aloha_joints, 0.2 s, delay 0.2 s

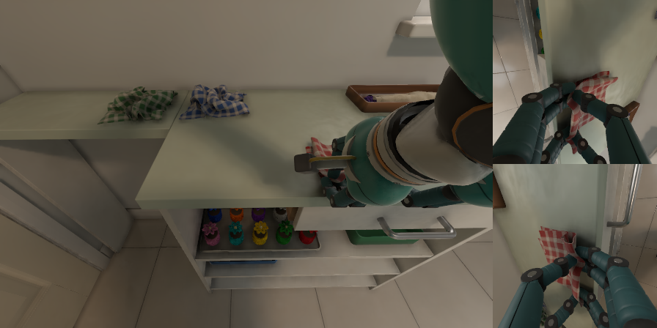R joints 82 72 -114 135 14 -57 -68, 390 -233 827, 57 8 -82, -82 0 -57, 0, tips 0 -5 142, 12 8 145, -12 7 145. L joints 121 -6 -122 94 -116 50 141, 390 -141 825, 55 -8 -83, 83 0 56, 0, tips 0 4 142, 12 -7 145, -12 -7 145. Torso joints 486. Base. Head 0 44. Camera 190 0 1046, 72 0 -69, 0 -100 0
[2.117, -0.100, -2.126, 1.635, -2.027, 0.876, 2.461, 0.00, 0.000, 0.004, 0.142, 0.012, -0.007, 0.145, -0.012, -0.007, 0.145, 1.429, 1.258, -1.990, 2.361, 0.252, -1.003, -1.178, 0.00, 0.000, -0.005, 0.142, 0.012, 0.008, 0.145, -0.012, 0.007, 0.145, 0.486, 0.000, 0.000, 0.000, 0.001, 0.767]

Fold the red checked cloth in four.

[2.117, -0.101, -2.124, 1.643, -2.029, 0.882, 2.467, 0.00, 0.000, -0.012, 0.132, 0.012, 0.009, 0.138, -0.012, 0.010, 0.137, 1.425, 1.259, -1.992, 2.365, 0.249, -1.007, -1.176, 0.00, 0.000, 0.013, 0.132, 0.012, -0.008, 0.137, -0.012, -0.008, 0.138, 0.486, 0.000, 0.000, 0.000, 0.001, 0.767]
